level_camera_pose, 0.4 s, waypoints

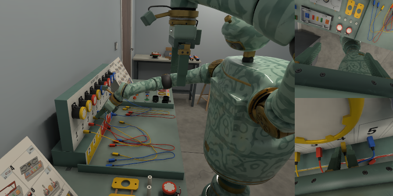R -247 488 933, -71 70 4, 6 0 100, 16. L 83 130 491, 0 100 0, 0 0 100, 110. Base. Camera 620, 1 38 93, 100 -4 0
R438622483429570504506500600016 L521532373500600500500500600110 B500500500

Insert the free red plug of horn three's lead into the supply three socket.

R456622484430570512517500599016
